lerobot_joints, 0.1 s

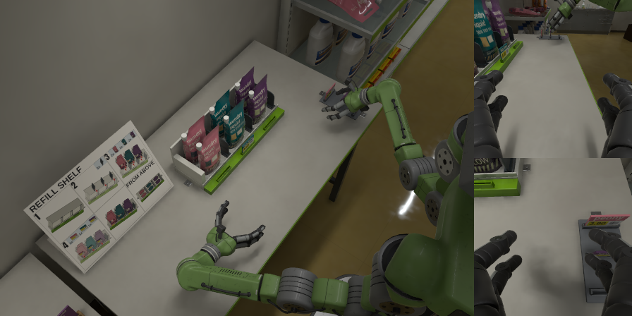R joints 44 -18 72 52 55 -89 73, 545 -479 893, 67 0 -74, -1 -100 -1, 89, tips 18 -52 147, 18 52 147, -18 51 147, -18 -51 147. L joints 22 10 53 18 129 -141 41, 535 134 917, -1 -98 -21, -100 1 0, 124, tips 18 70 146, 18 -70 146, -18 -70 146, -18 70 147. Torso joints 677. Base. Camera 169 651 2195, 34 -45 -83, -80 -60 0
{"right_j1.pos": 43.8, "right_j2.pos": -18.4, "right_j3.pos": 71.6, "right_j4.pos": 52.5, "right_j5.pos": 55.2, "right_j6.pos": -88.5, "right_j7.pos": 72.6, "right_grip.pos": 70, "right_thumb_x.pos": 18.3, "right_thumb_y.pos": -52.4, "right_thumb_z.pos": 146.8, "right_index_x.pos": 18.4, "right_index_y.pos": 52.3, "right_index_z.pos": 146.9, "right_middle_x.pos": -18.4, "right_middle_y.pos": 51.2, "right_middle_z.pos": 147.0, "right_ring_x.pos": -18.4, "right_ring_y.pos": -51.5, "right_ring_z.pos": 146.9, "left_j1.pos": 21.8, "left_j2.pos": 9.6, "left_j3.pos": 53.5, "left_j4.pos": 18.2, "left_j5.pos": 128.8, "left_j6.pos": -141.4, "left_j7.pos": 41.0, "left_grip.pos": 98, "left_thumb_x.pos": 18.2, "left_thumb_y.pos": 69.7, "left_thumb_z.pos": 146.3, "left_index_x.pos": 18.4, "left_index_y.pos": -70.1, "left_index_z.pos": 146.4, "left_middle_x.pos": -18.4, "left_middle_y.pos": -70.0, "left_middle_z.pos": 146.3, "left_ring_x.pos": -18.4, "left_ring_y.pos": 70.2, "left_ring_z.pos": 146.7, "t1.pos": 676.7, "forward.pos": 0.0, "left.pos": 0.0, "turn_left.pos": 0.0}

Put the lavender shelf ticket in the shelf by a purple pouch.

{"right_j1.pos": 50.5, "right_j2.pos": -10.5, "right_j3.pos": 68.0, "right_j4.pos": 46.4, "right_j5.pos": 58.9, "right_j6.pos": -90.4, "right_j7.pos": 66.9, "right_grip.pos": 70, "right_thumb_x.pos": 18.3, "right_thumb_y.pos": -52.2, "right_thumb_z.pos": 146.8, "right_index_x.pos": 18.4, "right_index_y.pos": 52.0, "right_index_z.pos": 146.9, "right_middle_x.pos": -18.4, "right_middle_y.pos": 51.6, "right_middle_z.pos": 147.0, "right_ring_x.pos": -18.4, "right_ring_y.pos": -51.8, "right_ring_z.pos": 146.9, "left_j1.pos": 21.8, "left_j2.pos": 9.6, "left_j3.pos": 53.5, "left_j4.pos": 18.2, "left_j5.pos": 128.8, "left_j6.pos": -141.4, "left_j7.pos": 41.0, "left_grip.pos": 98, "left_thumb_x.pos": 18.2, "left_thumb_y.pos": 69.7, "left_thumb_z.pos": 146.3, "left_index_x.pos": 18.4, "left_index_y.pos": -70.8, "left_index_z.pos": 145.9, "left_middle_x.pos": -18.4, "left_middle_y.pos": -70.3, "left_middle_z.pos": 146.2, "left_ring_x.pos": -18.4, "left_ring_y.pos": 70.3, "left_ring_z.pos": 146.2, "t1.pos": 676.7, "forward.pos": 0.1, "left.pos": 0.0, "turn_left.pos": 0.0}
